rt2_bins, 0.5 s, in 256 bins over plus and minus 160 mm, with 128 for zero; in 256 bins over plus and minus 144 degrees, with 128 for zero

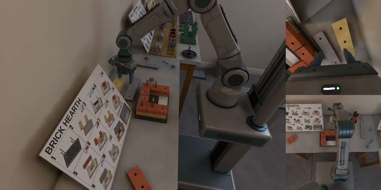R 583 12 92, -1 -1 -100, 90 -43 0, 66. Base. Camera 397 753 683, 8 -73 -68, -98 -17 6

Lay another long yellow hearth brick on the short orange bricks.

0 161 130 122 128 128 140 101 128 128 128
